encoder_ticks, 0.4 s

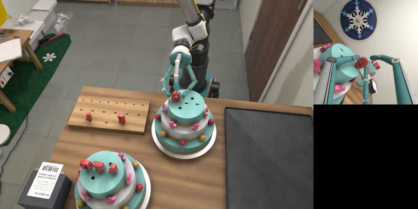R joints 119 -9 -147 118 -164 95 39, 652 7 1052, 99 12 -2, 12 -89 44, 37, tips 0 -27 199, 19 12 198, -22 14 199. Torso joints 367. Base. Camera 1144 103 1638, -58 -19 -79, -27 96 -4
3405,1944,380,3394,181,3125,2490,37,0,-27,199,19,12,198,-22,14,199,367,0,0,2048

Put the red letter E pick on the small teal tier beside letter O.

3405,1945,380,3394,181,3125,2490,46,0,-29,200,25,15,199,-25,15,199,367,0,0,2048
